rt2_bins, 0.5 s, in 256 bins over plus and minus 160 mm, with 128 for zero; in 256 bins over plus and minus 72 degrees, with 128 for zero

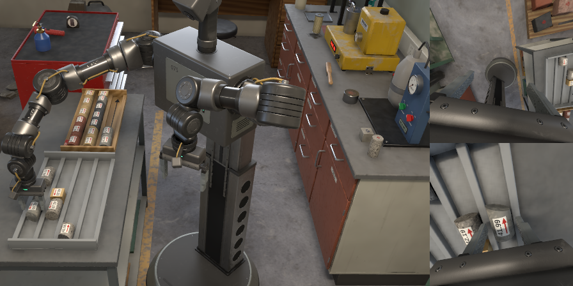R 603 -319 874, 0 0 -100, 71 -70 0, 60. L 385 247 1242, 0 0 -100, 34 -94 0, 110. Base. Camera 1066 949 2128, -60 -52 -61, -69 73 5

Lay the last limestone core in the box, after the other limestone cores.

0 128 128 119 128 128 128 187 128 128 128 128 128 128 0 128 128 128
